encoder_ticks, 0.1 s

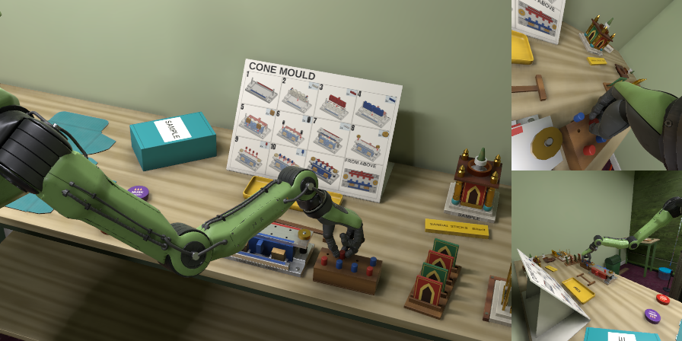R joints 32 27 69 -71 22, 612 -453 61, -9 -14 -99, 83 -55 1, 7, tips 15 35 124, 24 56 126, 6 58 125, -10 40 64. Torso joints 719. Base. Camera -489 -1147 1180, 62 54 -57, 66 -75 1
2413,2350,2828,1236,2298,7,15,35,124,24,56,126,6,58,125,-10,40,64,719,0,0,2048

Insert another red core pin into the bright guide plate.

2413,2350,2829,1235,2298,0,16,40,123,23,54,124,6,56,124,-10,40,61,719,0,0,2048
